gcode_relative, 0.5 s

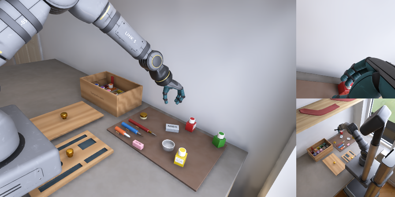R 626 -109 128, 12 8 -99, 82 -56 5, 30, tips 13 18 104, 18 61 105, 3 61 105. Base. Camera 47 -443 472, 70 55 -46, 65 -75 9

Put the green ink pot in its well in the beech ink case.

G91 G1 X20.5 Y-111.2 Z-6.7 A9.2 B-4.6 C-11.7 S30.0
